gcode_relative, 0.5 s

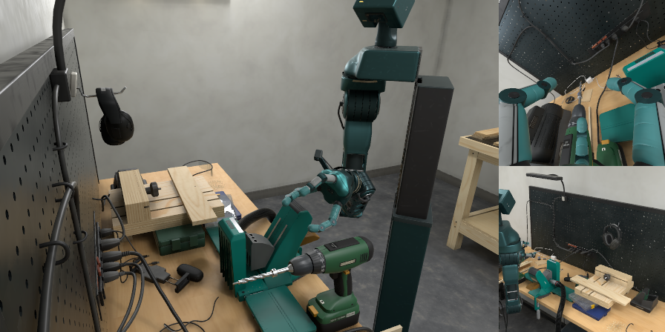R 143 437 1203, 53 83 -19, 18 -33 -93, 89, tips 0 -53 153, 46 26 153, -46 27 152. Camera -39 1188 1618, 36 -85 -38, -92 -39 0

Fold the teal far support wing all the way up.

G91 G1 X3.0 Y5.7 Z-88.8 A-9.5 B2.0 C1.3 S89.6
